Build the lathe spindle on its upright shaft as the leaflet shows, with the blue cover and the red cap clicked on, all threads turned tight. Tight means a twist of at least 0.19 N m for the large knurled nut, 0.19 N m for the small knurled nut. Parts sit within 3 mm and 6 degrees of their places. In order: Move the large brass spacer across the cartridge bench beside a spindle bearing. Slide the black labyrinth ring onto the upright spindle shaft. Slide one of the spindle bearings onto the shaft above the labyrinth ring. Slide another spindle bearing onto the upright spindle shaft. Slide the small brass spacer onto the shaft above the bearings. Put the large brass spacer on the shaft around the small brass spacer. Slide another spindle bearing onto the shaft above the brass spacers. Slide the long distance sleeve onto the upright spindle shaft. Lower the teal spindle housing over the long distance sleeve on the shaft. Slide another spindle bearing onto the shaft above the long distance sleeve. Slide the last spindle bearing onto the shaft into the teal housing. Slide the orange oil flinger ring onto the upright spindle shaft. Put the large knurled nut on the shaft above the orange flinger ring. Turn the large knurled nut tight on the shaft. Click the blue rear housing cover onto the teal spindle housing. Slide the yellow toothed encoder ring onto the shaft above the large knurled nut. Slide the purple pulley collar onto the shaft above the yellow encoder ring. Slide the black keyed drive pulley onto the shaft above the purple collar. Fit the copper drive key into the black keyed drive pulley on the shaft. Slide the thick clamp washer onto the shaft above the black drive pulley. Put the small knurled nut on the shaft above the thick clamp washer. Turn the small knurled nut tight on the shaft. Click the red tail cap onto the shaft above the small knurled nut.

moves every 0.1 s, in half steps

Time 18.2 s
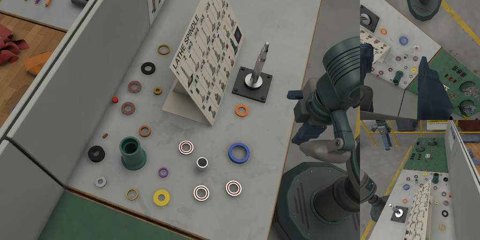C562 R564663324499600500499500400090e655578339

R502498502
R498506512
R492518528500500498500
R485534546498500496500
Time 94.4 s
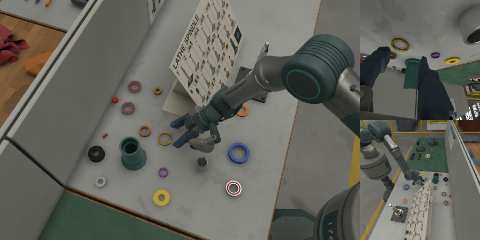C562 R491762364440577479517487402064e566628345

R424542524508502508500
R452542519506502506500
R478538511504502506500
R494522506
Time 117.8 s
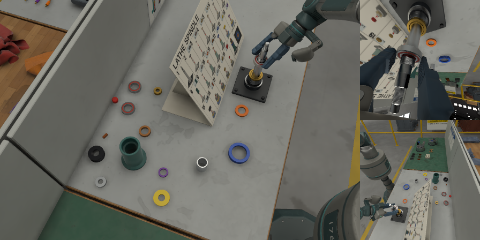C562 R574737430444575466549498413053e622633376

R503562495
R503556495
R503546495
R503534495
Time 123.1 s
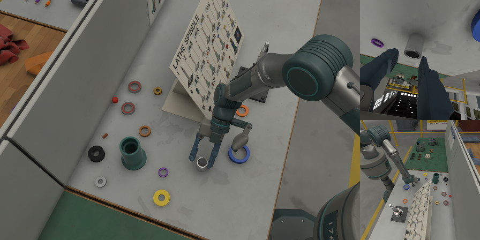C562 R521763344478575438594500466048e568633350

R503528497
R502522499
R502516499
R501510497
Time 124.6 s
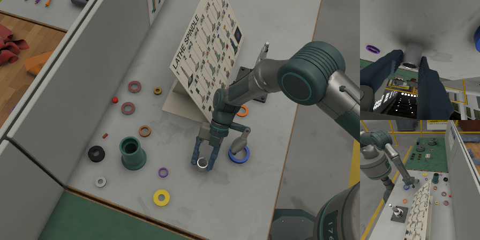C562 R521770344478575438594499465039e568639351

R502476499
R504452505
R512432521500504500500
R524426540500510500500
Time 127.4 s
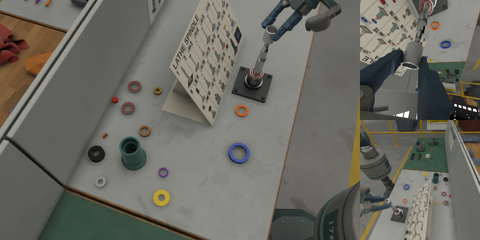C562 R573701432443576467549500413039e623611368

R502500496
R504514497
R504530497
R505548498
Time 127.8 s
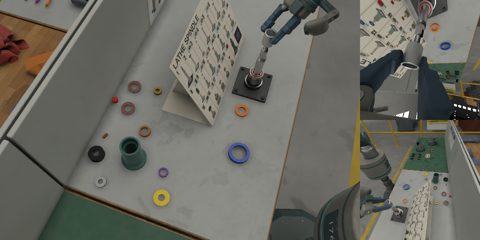C562 R574706432443575467550500413039e623613369

R505556498
R505556496
R503550495
R502540496
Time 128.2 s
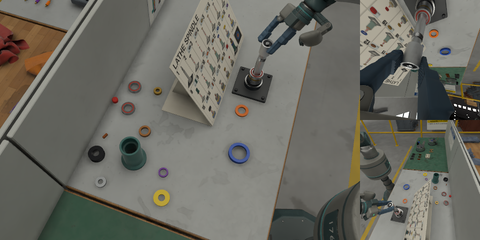C562 R574719432443575467550500413039e623620372

R502530496
R502524496
R502522496
R504526497
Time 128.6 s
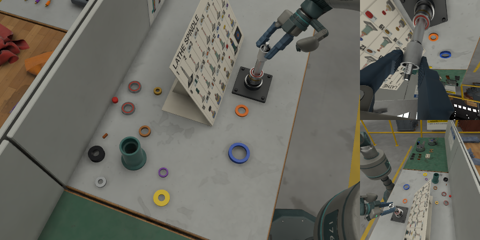C562 R574725432443576467549500413039e623625374

R504536497
R504546497
R502556497
R503558495
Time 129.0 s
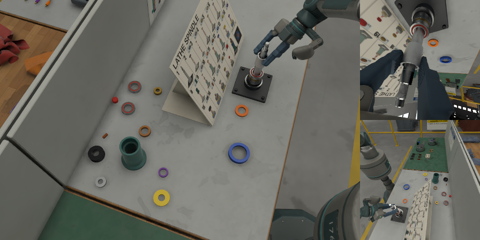C562 R574736432443576468549501413039e622632376

R503554495
R505542496
R505530496
R505518496
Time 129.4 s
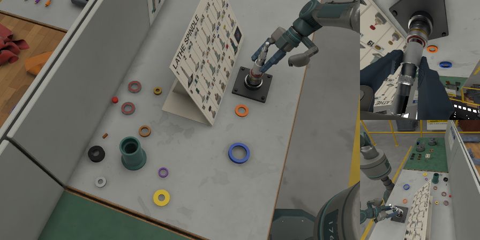C562 R574745432443575468549500413039e622639377

R503512495500500500510
R503504495
hold
hold
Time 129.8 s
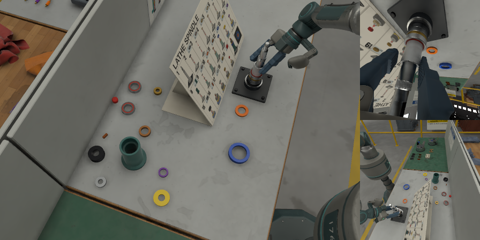C562 R574747432443575468549500413049e622641378

R504496497
R505498496
R504498493
hold
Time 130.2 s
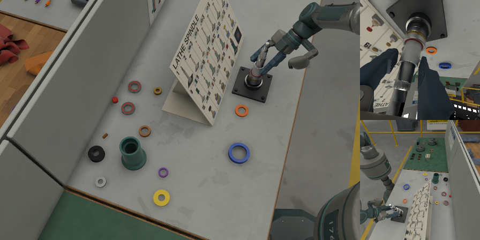C562 R574747431443575468549500413049e622641378

hold
hold
R514476503
R526456510
R534432509499498502500
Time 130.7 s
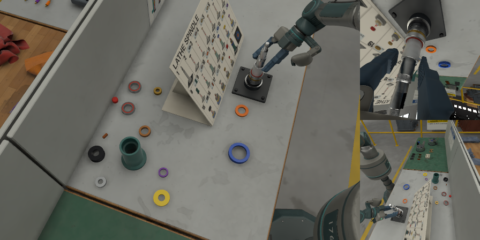C562 R577742432443576468549500413049e624638377

R530418500499496506500
R509402480499496513500
R484398456501496519500
R451410442501496517500
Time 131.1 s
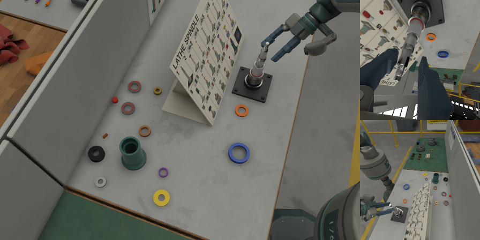C562 R579726430439571466551503414049e627622374

R426428435500496517500
R410448423497496518500
R406468413496498515500
R414488412494498513500
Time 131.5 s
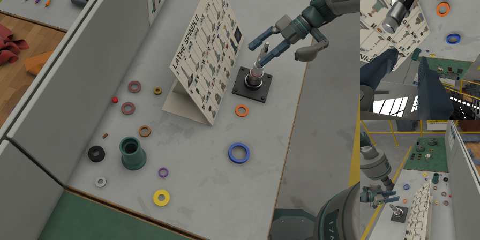C562 R561712413430563465551510415049e620609367

R422502410491496514500
R427514407488496514500
R429520402488496513540
R430524401488496513540
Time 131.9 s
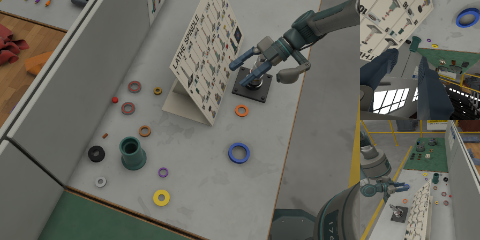C562 R546714396426554460552509415049e610607363

R429526405489496512538
R426528409489496512500
R424532412489496512500
R420536419489496512500
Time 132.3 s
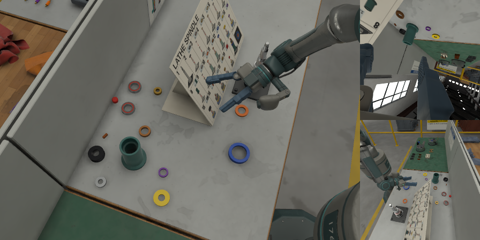C562 R527721374423543453554506416090e598612361

R417540425489498512500
R413544435489500511500
R410548444490500510500
R406552457490502510500
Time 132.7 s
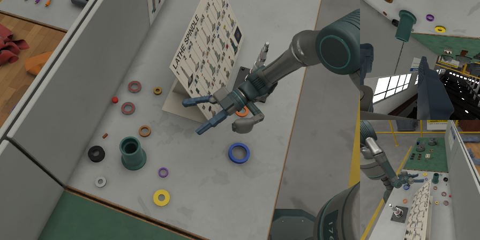C562 R508731360421533449555504417090e583626359

R404556468489506512500
R403562482489506512500
R406564491491506511500
R415558496493508510500
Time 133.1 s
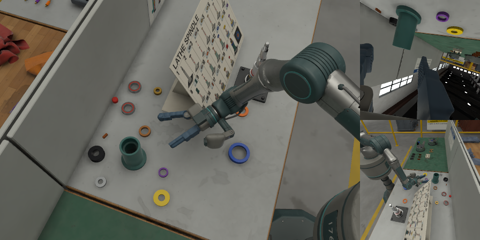C562 R489743356418524449553501415090e570648354

R428552497493508507500
R448542495
R464532491498504501500
R482516497499504502500
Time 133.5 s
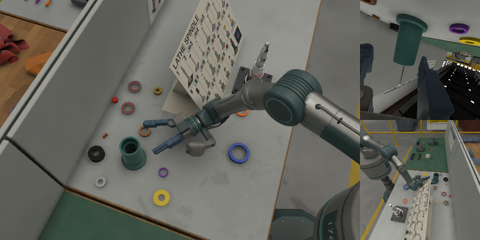C562 R473755354415518450550499414090e565664350

hold
hold
hold
hold
hold
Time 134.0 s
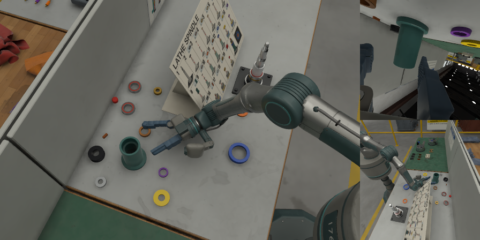C562 R473755354414517451549500413090e565665350

R495498495
R486502491
R476504487
R470506484
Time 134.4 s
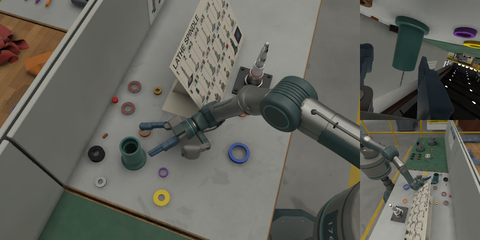C562 R470756353414517451549500413090e564667348

R465508481
R461508480
R458502479
R458498474
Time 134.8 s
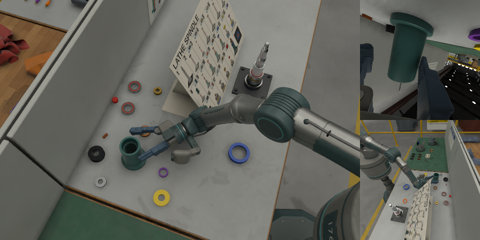C562 R461759349415517451550500413090e560673343

R459496472
R460498474
R465498478
R473496482
